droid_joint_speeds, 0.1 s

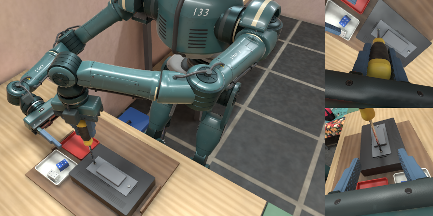R joints 47 39 -44 71 -59 74 -80, 530 -142 133, -1 93 -37, 100 0 -1, 66. L joints 90 -2 -79 59 -96 99 -96, 522 -52 211, 1 0 -100, -39 92 0, 29. Torso joints 397. Base. Camera 781 375 773, -58 -39 -72, -56 83 0

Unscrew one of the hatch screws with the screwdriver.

[0.00, 0.00, 0.00, 0.00, 0.00, 0.00, 0.00, 0.40, -0.03, 0.01, 0.05, 0.00, -0.02, -0.01, 2.01, 1.00, 0.000, 0.000, 0.000, 0.00]
